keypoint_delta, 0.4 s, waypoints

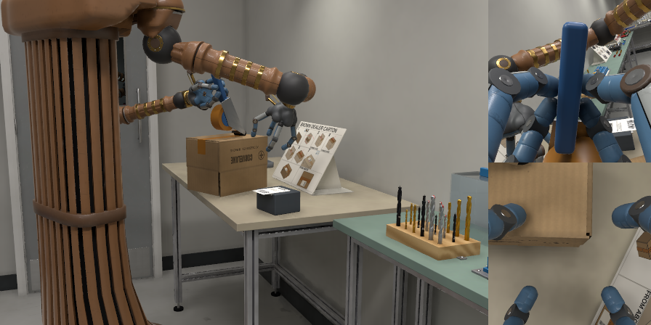R 106 257 2191, -40 85 35, 91 39 10, 121, tips 0 -71 179, 69 0 179, -1 70 179, -69 0 179. L -100 47 2156, 64 -17 -75, -73 -43 -53, 24, tips 0 24 178, 23 -2 177, 9 -19 176, -17 5 175. Base. Camera 467, 0 16 99, 100 0 0

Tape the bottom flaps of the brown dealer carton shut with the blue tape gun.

R494505500527517506494492495t500517499i500500500m500500500r500500500 L524500533510511506488499490t500481490i477512486m484521487r518491488 B500500500
